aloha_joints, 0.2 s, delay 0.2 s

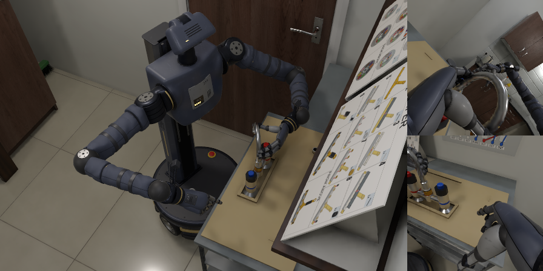R joints 107 86 -103 108 123 -57 -1, 459 -311 141, -20 46 -86, 91 42 1, 72, tips 15 -12 123, 16 106 124, 6 44 77, -10 40 66, -22 39 59. L joints 49 42 -52 106 135 -42 22, 440 -10 193, -61 -79 -2, -79 61 0, 96, tips 16 25 117, 21 -112 121, 4 -112 123, -12 -112 120, -28 -103 103. Torso joints 620. Base. Camera 1143 -833 1556, -49 40 -77, 69 73 -7
[0.853, 0.725, -0.907, 1.857, 2.356, -0.733, 0.389, 1.00, 0.016, 0.025, 0.117, 0.021, -0.112, 0.121, 0.004, -0.112, 0.123, -0.012, -0.112, 0.120, -0.028, -0.103, 0.103, 1.868, 1.493, -1.791, 1.877, 2.153, -0.999, -0.017, 0.75, 0.015, -0.012, 0.123, 0.016, 0.106, 0.124, 0.006, 0.044, 0.077, -0.010, 0.040, 0.066, -0.022, 0.039, 0.059, 0.620, 0.000, 0.000, 0.000]

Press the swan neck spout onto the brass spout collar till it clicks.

[0.850, 0.729, -0.904, 1.860, 2.358, -0.734, 0.388, 1.00, 0.017, 0.023, 0.118, 0.021, -0.107, 0.123, 0.004, -0.108, 0.124, -0.012, -0.109, 0.121, -0.028, -0.104, 0.102, 1.876, 1.485, -1.782, 1.886, 2.144, -1.006, 0.006, 0.62, 0.015, -0.002, 0.124, 0.015, 0.095, 0.125, 0.006, 0.043, 0.075, -0.010, 0.040, 0.066, -0.021, 0.039, 0.059, 0.621, 0.000, 0.000, 0.000]
